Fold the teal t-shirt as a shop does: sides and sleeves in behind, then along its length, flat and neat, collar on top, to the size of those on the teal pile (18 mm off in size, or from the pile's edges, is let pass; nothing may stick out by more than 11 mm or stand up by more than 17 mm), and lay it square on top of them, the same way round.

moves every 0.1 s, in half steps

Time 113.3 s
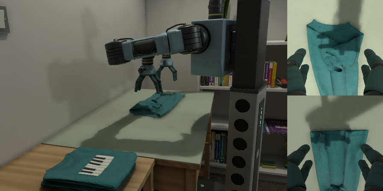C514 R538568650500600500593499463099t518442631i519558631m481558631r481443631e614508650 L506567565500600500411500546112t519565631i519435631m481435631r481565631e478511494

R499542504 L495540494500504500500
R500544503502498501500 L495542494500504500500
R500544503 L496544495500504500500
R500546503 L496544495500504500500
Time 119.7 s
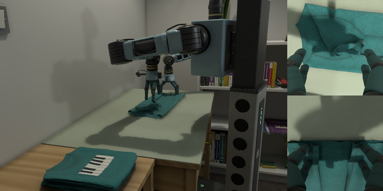C514 R541593650500600500594500465100t518442631i519558630m481558630r481442631e615516649 L512574570500600499537501593112t519565631i519435631m481435631r481565632e479512502

Rt501500500 L501500498501630498500
L501500498501624498500
L500500497500618500500
L500498497500606500500
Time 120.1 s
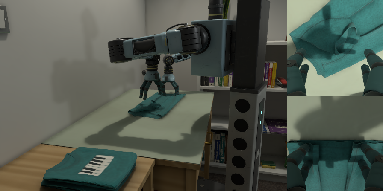C514 R541593650500600500594500465100t519442631i519558631m481558631r481442631e615516649 L512575570500600499587500549112t519565631i519435631m481435631r481565632e479510502

L500498497500594500500
L501498498501570498500
Rt499500500 L501500498501542498500
hold
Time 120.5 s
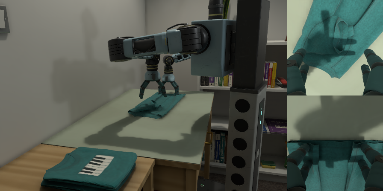C514 R541593650500600500594500465100t519442631i519558631m481558631r481442631e615516649 L512574570500600499599500514112t519565631i519435631m481435631r481565632e479509502

hold
L501500498502502501500
hold
hold
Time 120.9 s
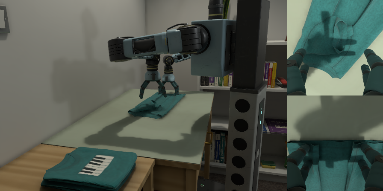C514 R541593650500600500594500465100t518442631i519558631m481558631r481442631e615516649 L513575570500600500599500512112t519565631i519435631m481435631r481565632e479509502

L500498497500500500500
hold
Rt500499500
Rm500500499 L500500500t500494500i500507500m500507500r500495500
L497500500t500488500i500513500m500513500r500489500
L496502502501500496500t500489499i500512500m500512500r500489499
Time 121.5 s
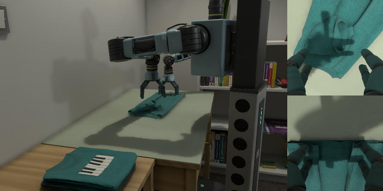C514 R541593650500600500594500465100t518441631i519558631m481558631r481442631e615516649 L512575570500600500599500512097t519556631i519444631m481444631r481558632e479509502

L492502501t500489500i500512500m500512500r500490499
Rt500501500 L490504503501498493500t500488500i500512500m500512500r500490499
L488504503502498491500t500488500i500512500m500512500r500489500
L486506505502498491500t500489500i500512500m500512500r500488500
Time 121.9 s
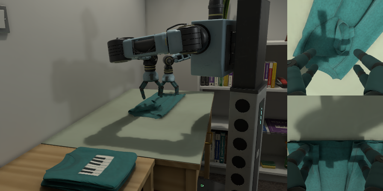C514 R541593650500600500594500465100t518442631i519558631m481558630r481442631e615516649 L511575571504600500599496513069t519542631i519457631m481457631r481546631e479510501

Rm500501501 L484506505502498491500t500488500i500512500m500512500r500488500
L484506505502498491500t500488500i500512500m500512500r500488500
L484506505503498490500t500490500i500511500m500511500r500488500
Ri500500499 L484506505503498490500t500495500i500505500m500505500r500490500
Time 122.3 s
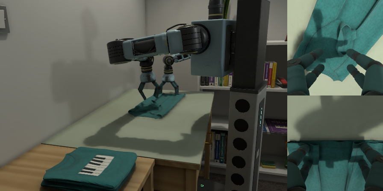C514 R541593650500600500594500465100t518442631i519558631m481558631r481442631e615516649 L508576572510600501599490514042t519529631i519470631m481470631r481532631e479511500

L482506506501498488500t500497500i500505500m500504500r500495500
Rt501500500 L482506506501498488500m500503499
L481506508503498490500t500494498i500509498m500509498r500493498
L482508506503498490500t500499500i500501500m500501500r500498500
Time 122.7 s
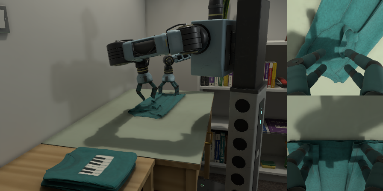C514 R541593650500600500594500465100t519442631i519558630m481558631r481442631e615516649 L505577573516599502598484515032t519524630i519476631m481476630r481526630e479513499

Ri500500501 L484508505503498490500t500501500
Rm500500499 L484508505502498491500
L485506506502498491500
Rt499500500 L485504506502498491500
